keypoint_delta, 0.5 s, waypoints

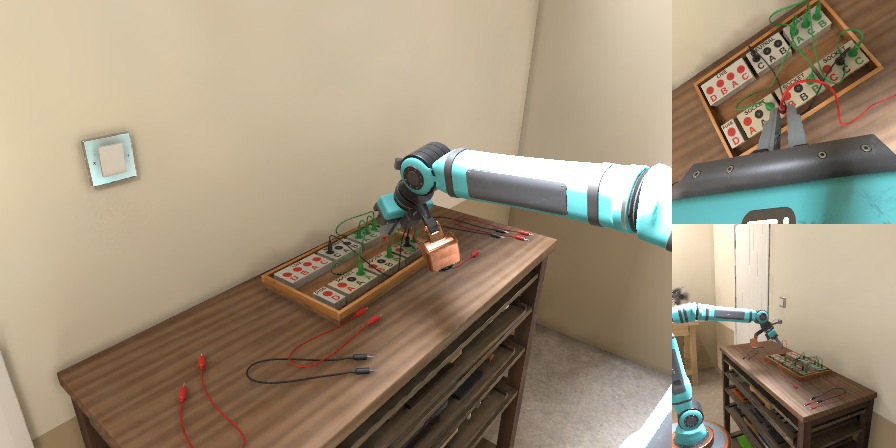R 110 475 1024, -27 81 52, 89 0 45, 10. Base. Camera 632, -1 41 91, 100 1 0

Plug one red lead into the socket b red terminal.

R500500500510500505491500496 B500500500
